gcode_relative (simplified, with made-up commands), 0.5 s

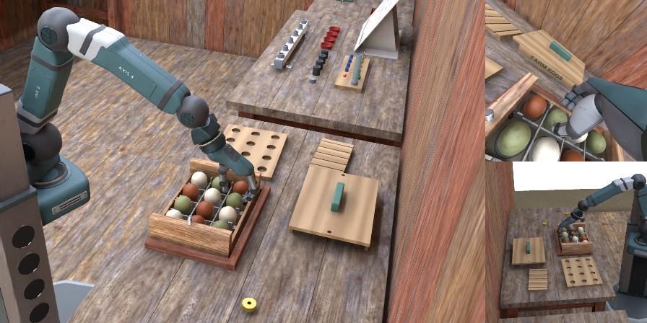R 277 -500 71, 6 5 -100, 27 -96 -3, 42, tips 15 18 124, 22 75 126, 4 75 126. Base. Camera -597 -1159 858, 68 50 -54, 62 -78 6

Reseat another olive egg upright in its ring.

G91 G1 X-0.9 Y-0.6 Z-14.3 A0.0 B0.0 C0.0 S42.0
